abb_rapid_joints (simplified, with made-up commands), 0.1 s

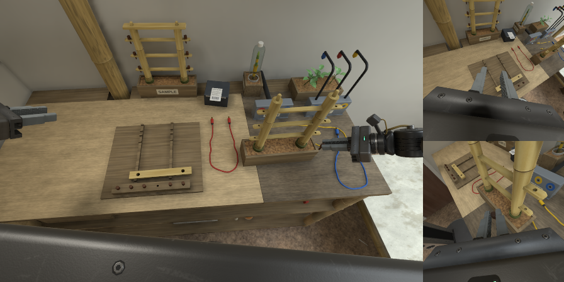R joints 70 65 -108 87 -15 34 -130, 516 -355 203, 26 77 -58, 95 -32 0, 11. L joints 91 105 -97 130 -33 0 -95, 423 454 396, 69 -38 -62, -48 -88 0, 31. Torso joints 913. Base. Head 5 57. Camera 120 6 795, 54 4 -84, 8 -100 0
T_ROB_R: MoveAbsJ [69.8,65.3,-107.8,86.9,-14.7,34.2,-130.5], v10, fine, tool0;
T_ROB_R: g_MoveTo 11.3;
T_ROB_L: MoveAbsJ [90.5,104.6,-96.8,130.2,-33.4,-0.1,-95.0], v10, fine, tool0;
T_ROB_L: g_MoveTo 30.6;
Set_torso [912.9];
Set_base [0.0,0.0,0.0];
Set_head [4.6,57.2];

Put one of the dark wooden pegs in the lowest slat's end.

T_ROB_R: MoveAbsJ [69.8,62.3,-107.3,79.7,-15.2,37.5,-130.1], v300, fine, tool0;
T_ROB_R: g_MoveTo 0.0;
T_ROB_L: MoveAbsJ [90.5,104.5,-97.0,129.9,-33.3,0.1,-95.2], v20, fine, tool0;
